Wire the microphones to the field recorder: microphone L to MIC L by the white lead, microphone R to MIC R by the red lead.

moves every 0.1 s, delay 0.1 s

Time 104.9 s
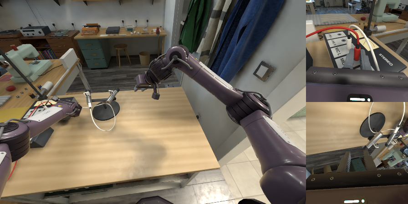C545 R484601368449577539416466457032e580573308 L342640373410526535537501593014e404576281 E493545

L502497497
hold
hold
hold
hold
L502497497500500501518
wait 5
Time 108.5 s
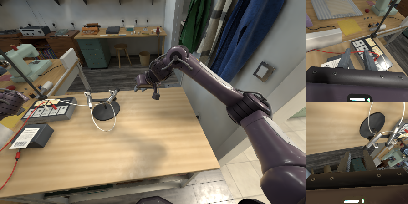C545 R484601368449577539416466457032e580573307 L345598333426552542541485590032e373556231 E493545

hold
hold
E502500
E518503
E546507
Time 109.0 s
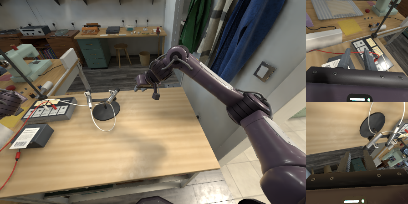C545 R485601368449577539416466457032e581573307 L345598334426552543542485590032e373556231 E493545

E580512
E609516
E626518
E626518
E610516
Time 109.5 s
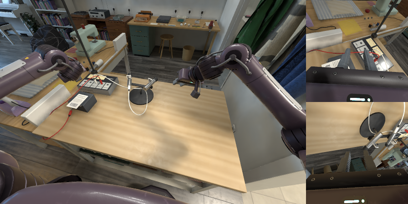C549 R545600363470577557406466496032e607572268 L404596390451552569575485564032e387555285 E518548

E581512
hold
hold
hold
hold
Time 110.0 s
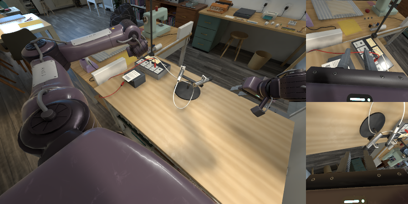C553 R597598335496577564412466535032e615570223 L479595417483552584595485528032e421553328 E542552

hold
hold
hold
B500502503
B501509515
B502519532
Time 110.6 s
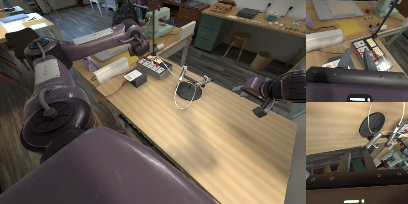C553 R598599335496577564413466535032e615570222 L480594418484552584595485528032e422553330 E542552

B503529548
B504535557
B504536559
B503533553
B502525541
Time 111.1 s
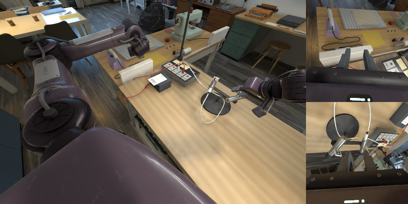C553 R598599334496577564413467535032e617570217 L480596417484553583595485528032e426553327 E542552

B501514524
hold
hold
L503498498
hold
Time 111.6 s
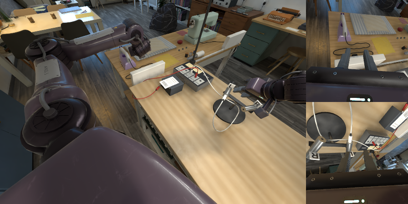C553 R599599334496577564413466535032e615570222 L481594417484552584595485527032e421553330 E542552

hold
hold
hold
hold
hold
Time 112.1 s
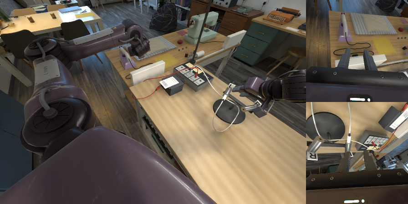C553 R598598335496577564413467535032e615570222 L481595417484552584595485528032e422553329 E542552

hold
L499501495500498497500
L497503491499496494500
L491509487497493488500
L483515485495490483500
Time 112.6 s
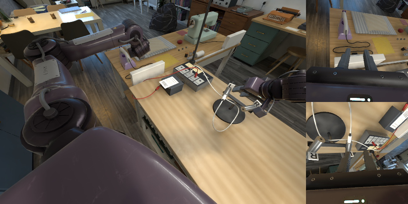C553 R598598335496577564413466535032e615570222 L480596415484554582592479532032e421553329 E542552

L479517485495488480500
L479517486495488479500
L481517488494488480500
L484516489494487480500
L489515490494487480500
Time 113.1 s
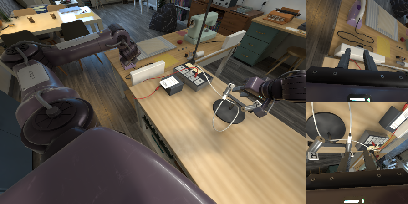C553 R598598335496577564413466535032e615570223 L469606409489568573569452554032e412553321 E542552

L491514490494487481500
L493513490494487481500
L496513490494486481500
L498513491494486481500
L500513492495486481500
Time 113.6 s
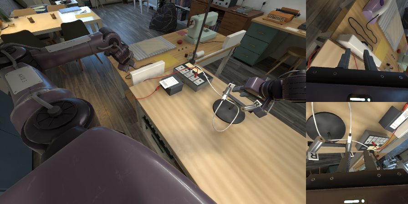C553 R598598335496577564413466535032e615570222 L466615404500578562527440575032e406552315 E542552

L502512491495486481500
L505511491494486481500
L507511491494486481500
L510511492495486481500
L512511492495485482500
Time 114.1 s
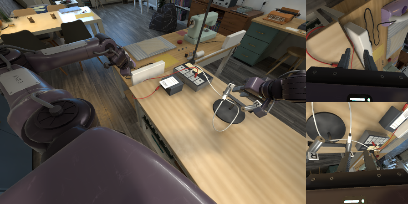C553 R598598335496577564413466535032e615570222 L469622400513582556483447583032e404552312 E542552

L514512491494485482500
L518511492495486482500
L520511492496485482500
L523510492496485483500
L525511492496486483500
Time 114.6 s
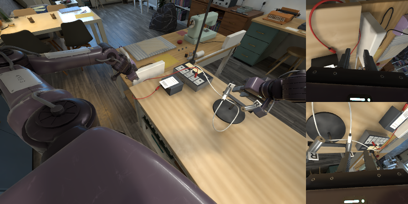C553 R598598335496577564413466535032e615570223 L479629396525581553444467576032e405552313 E542552

L529512492496487484500
L532512492496487485500
L536512492497487485500
L538513492498487485500
L536512493498489488500
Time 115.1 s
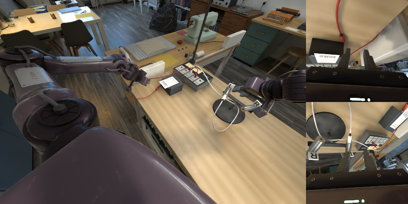C553 R598598335496577564413466535032e615570223 L495636393534576555422490562032e409554318 E542552

L530510494498493491500
L521508496499497495500
L512505497
L505502498501500500500
hold
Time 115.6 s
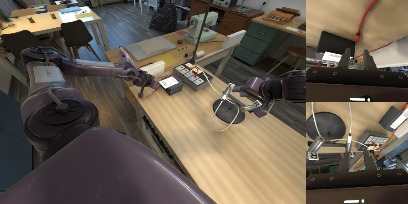C553 R598598335496577564413466535032e615570222 L507641391537573557416500555032e416557325 E542552

L500499498500500500500
hold
L501498499
L501499500
L502505503
L505512506500501500500e513503510
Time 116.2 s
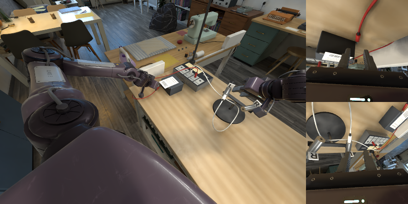C553 R598598335496577564413466535032e615570223 L508641392537573557416500554032e417557325 E542552

L507520509e517504513
L508523512501501500500
L507522510
L505518507
L503511504
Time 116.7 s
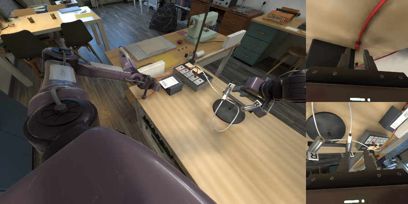C553 R598599335496577564413466535032e615570222 L512653397538573557417500556032e424560330 E542552

L502506502
hold
hold
L500499498500501500468
hold
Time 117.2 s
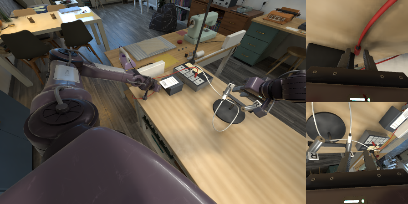C553 R598598335496577564413466535032e615570222 L512656399538573557417500556032e427562332 E542552

L499499499500500500500
hold
hold
hold
hold
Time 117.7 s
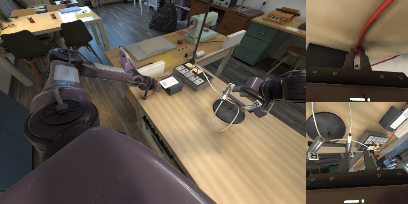C553 R598598335496577564413466535032e615570222 L512656399538573556417500556014e427562332 E542552

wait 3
L500499499
hold
hold
L492496492
L484491486
L475486482
L469483479
L465481482
